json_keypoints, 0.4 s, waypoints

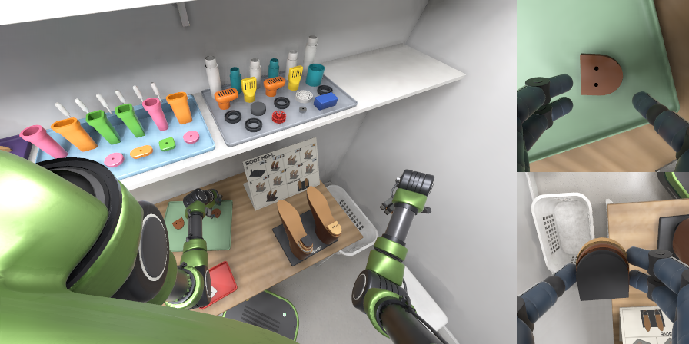R 624 -343 1101, 0 0 -100, -74 67 0, 40, tips 0 -29 145, 12 28 146, -12 28 146. L 427 400 879, 0 0 -100, 99 -11 0, 53, tips 0 36 146, 12 -35 146, -12 -35 146. Base. Head 22 54. Camera 102 28 1828, 54 22 -81, 37 -93 0
{"right": {"points": [623.8, -342.5, 1221.4, 646.0, -362.8, 1101.3, 601.3, -322.3, 1101.4], "thumb": [0.0, -29.1, 144.9], "index": [11.5, 28.1, 146.2], "middle": [-11.5, 28.5, 146.1]}, "left": {"points": [427.0, 400.2, 999.3, 463.4, 395.7, 879.4, 390.8, 403.5, 879.3], "thumb": [0.0, 35.6, 145.6], "index": [11.5, -34.6, 146.3], "middle": [-11.5, -34.6, 146.4]}, "base": [0.0, 0.0, 0.000], "head": [0.380, 0.948]}

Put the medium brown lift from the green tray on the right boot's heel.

{"right": {"points": [623.1, -343.0, 1221.6, 639.9, -358.2, 1101.6, 606.1, -327.6, 1101.7], "thumb": [0.0, -14.7, 141.6], "index": [11.5, 16.0, 143.2], "middle": [-11.5, 16.2, 143.2]}, "left": {"points": [431.2, 402.3, 999.8, 468.0, 399.4, 879.9, 395.2, 405.1, 879.7], "thumb": [0.0, 35.3, 145.6], "index": [11.5, -35.0, 146.6], "middle": [-11.5, -34.9, 146.6]}, "base": [0.0, -0.3, 0.000], "head": [0.377, 0.948]}
